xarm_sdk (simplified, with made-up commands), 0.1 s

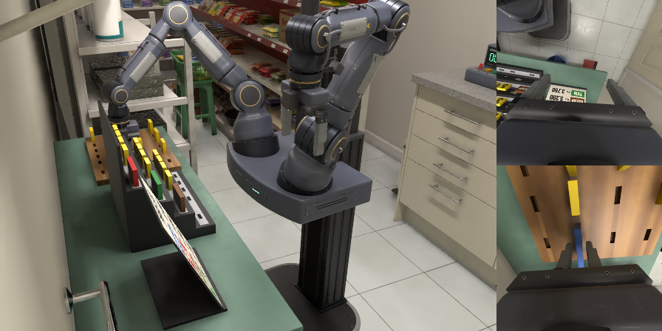R 473 -308 60, 0 0 -100, -99 11 0, 26. L 241 360 331, 0 0 -100, 0 100 0, 110. Base. Camera 788 1098 724, -44 -78 -45, -87 49 0
right.set_servo_cartesian([473.5, -308.4, 59.9, 179.9, 0.0, -96.0])
right.set_gripper_position(200)
left.set_servo_cartesian([240.8, 360.1, 330.8, 180.0, -0.1, -180.0])
left.set_gripper_position(850)
base.move(0.0, 0.0, 0.0)

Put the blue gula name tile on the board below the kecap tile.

right.set_servo_cartesian([473.4, -308.4, 60.0, 180.0, 0.0, -96.0])
right.set_gripper_position(0)
base.move(-0.1, -0.2, 0.0)
